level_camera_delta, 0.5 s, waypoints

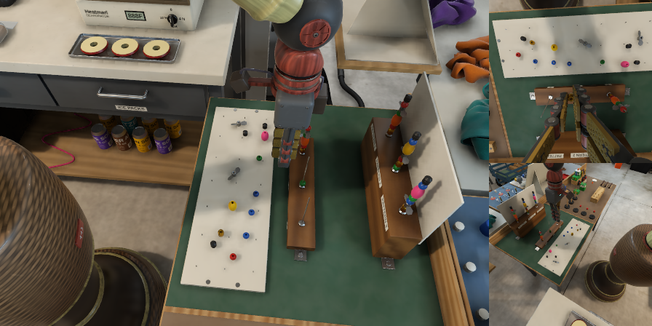R 70 511 374, -1 100 0, 11 0 99, 9. Camera 665, 0 82 57, 100 1 0

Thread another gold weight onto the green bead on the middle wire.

R552497519500500499499
